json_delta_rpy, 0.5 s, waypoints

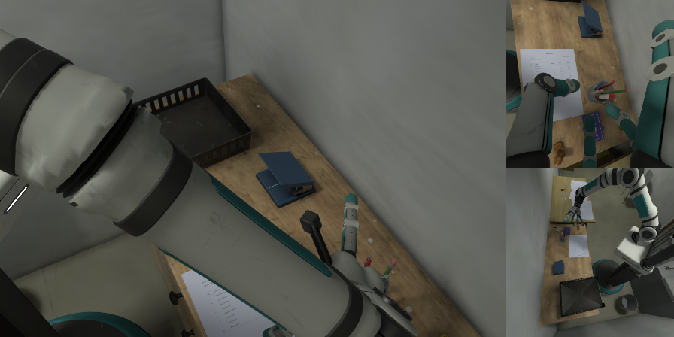R 630 177 1045, -12 61 -79, 94 -18 -28, 55, tips 0 -38 146, 111 -36 130, 20 28 145, -20 28 145, -111 -36 130. Camera 607 -140 1629, -19 63 -75, 96 29 0

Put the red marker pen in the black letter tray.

{"arm": {"position": {"x": 64.5, "y": 20.2, "z": -26.6}, "rotation": {"roll": -20.4, "pitch": -1.5, "yaw": -5.6}, "grip": 0.38, "thumb": {"thumb_x": 0.0, "thumb_y": -1.0, "thumb_z": 0.9}, "index": {"index_x": 1.2, "index_y": 0.0, "index_z": -0.7}, "middle": {"middle_x": 2.7, "middle_y": 3.3, "middle_z": 1.4}, "ring": {"ring_x": -2.7, "ring_y": 3.3, "ring_z": 1.4}, "little": {"little_x": -1.2, "little_y": 0.0, "little_z": -0.6}}}
